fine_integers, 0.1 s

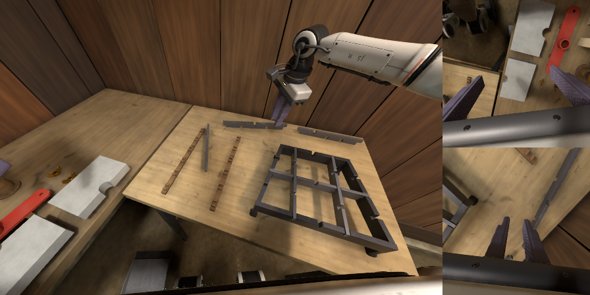R 597 -244 105, 12 2 -99, 98 14 12, 26. L 300 390 278, 0 0 -100, 0 100 0, 128. Base. Head -4 48. Camera 149 -6 464, 67 -5 -74, -7 -100 0
59654,-24407,10493,20040,23119,1404,2579,29985,38959,27763,-25,31400,24,12800,0,0,0,-688,8388

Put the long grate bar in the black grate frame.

64268,-22556,8379,21861,20833,1686,2579,29984,38976,27747,-27,31408,-4,12800,-4,1,-1,-685,8388
